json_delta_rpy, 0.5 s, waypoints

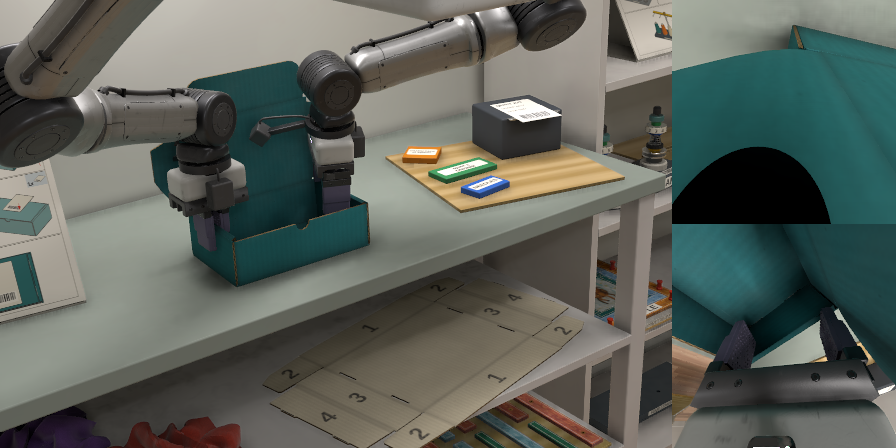R 415 -64 71, 20 -9 -98, 88 -41 22, 79. L 414 135 50, 0 0 -100, -2 -100 0, 9. Base. Camera -766 697 603, 77 -50 -39, -56 -83 -5

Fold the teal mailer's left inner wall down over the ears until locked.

{"right": {"position": {"x": -1.9, "y": -1.2, "z": -6.9}, "rotation": {"roll": 0.4, "pitch": 1.6, "yaw": 0.0}, "grip": 0.83}, "left": {"position": {"x": 0.0, "y": 2.0, "z": -4.7}, "rotation": {"roll": 4.8, "pitch": 0.0, "yaw": -3.3}, "grip": 0.28}, "base": {"forward": 0.0, "left": 0.1, "turn_left": 0.0}}
